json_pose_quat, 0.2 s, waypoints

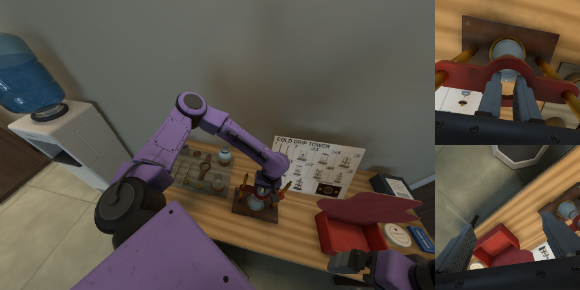R 281 -159 414, 0 0 -100, 0 100 0, 94. L 450 101 172, -1 0 -100, -49 87 0, 20. Base. Head 43 48. Camera 108 54 793, 49 46 -74, 68 -73 0
{"right": {"position": [0.281, -0.159, 0.414], "rotation": [0.000, 0.000, -1.000, 0.000], "gripper": 0.094}, "left": {"position": [0.450, 0.101, 0.172], "rotation": [0.004, 0.256, -0.967, 0.000], "gripper": 0.020}, "base": [0.000, 0.000, 0.000], "head": [0.751, 0.836]}

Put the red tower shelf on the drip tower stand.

{"right": {"position": [0.281, -0.159, 0.415]}, "left": {"position": [0.450, 0.102, 0.155], "rotation": [-0.001, 0.255, -0.967, 0.000], "gripper": 0.023}}
